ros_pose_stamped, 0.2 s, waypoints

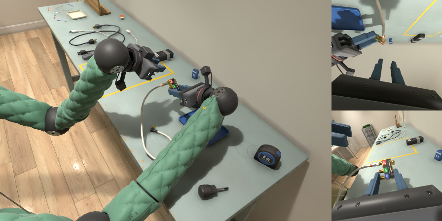R 916 36 108, -31 88 -36, 95 31 -7, 37. L 852 56 214, 78 36 -51, -25 93 28, 23. Camera 602 -550 631, 31 66 -69, 92 -39 4
right_pose: {position: {x: 0.9159, y: 0.0364, z: 0.1081}, orientation: {x: -0.501, y: -0.655, z: -0.308, w: 0.474}}
right_gripper: {position: 0.0371}
left_pose: {position: {x: 0.8516, y: 0.0558, z: 0.2142}, orientation: {x: -0.048, y: 0.869, z: 0.184, w: 0.457}}
left_gripper: {position: 0.0234}

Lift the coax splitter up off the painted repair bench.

right_pose: {position: {x: 0.9182, y: 0.0313, z: 0.1236}, orientation: {x: -0.485, y: -0.600, z: -0.345, w: 0.535}}
right_gripper: {position: 0.0000}
left_pose: {position: {x: 0.8737, y: 0.0483, z: 0.1804}, orientation: {x: -0.047, y: 0.869, z: 0.182, w: 0.458}}
